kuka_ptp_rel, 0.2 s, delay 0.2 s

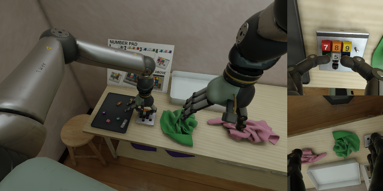R joints 134 26 -103 122 -74 37 97, 396 -76 1130, 0 0 -100, 0 100 0, 126, tips 0 -75 145, 23 74 147, 0 74 147, -23 74 147. L joints 96 30 -117 94 -67 3 -110, 540 181 839, -1 1 -100, 12 -99 -1, 17, tips 0 18 129, 23 -103 129, 0 -16 131, -23 -102 130. Torso joints 730. Base. Camera 130 29 1456, 63 24 -74, 35 -93 0

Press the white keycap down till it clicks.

L: PTP_REL {A1 0.33, A2 -0.27, A3 -0.33, A4 0.08, A5 -0.75, A6 -0.29, A7 0.27}
L: GRIP(16.3)
